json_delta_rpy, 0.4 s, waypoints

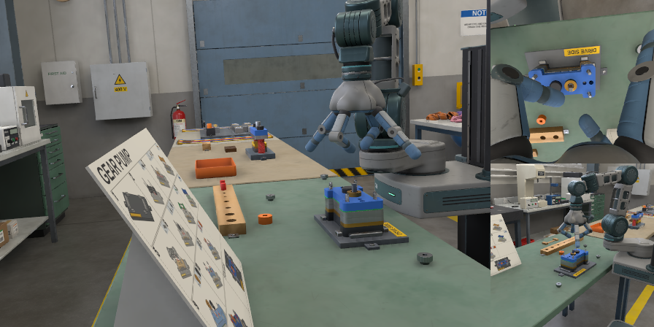R 328 293 1015, 0 -1 -100, 77 64 0, 34, tips 0 -27 128, 124 0 138, 0 27 128, -124 0 138. Base. Camera 656 1271 1177, -9 -98 -16, -99 10 -6

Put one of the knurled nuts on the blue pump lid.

{"arm": {"position": {"x": -0.4, "y": -1.0, "z": -0.3}, "rotation": {"roll": 0.6, "pitch": -0.1, "yaw": 0.0}, "grip": 0.98, "thumb": {"thumb_x": 0.0, "thumb_y": -63.3, "thumb_z": 30.5}, "index": {"index_x": -30.4, "index_y": 0.0, "index_z": 19.5}, "middle": {"middle_x": 0.0, "middle_y": 62.5, "middle_z": 30.5}, "ring": {"ring_x": 29.5, "ring_y": 0.0, "ring_z": 19.1}}}
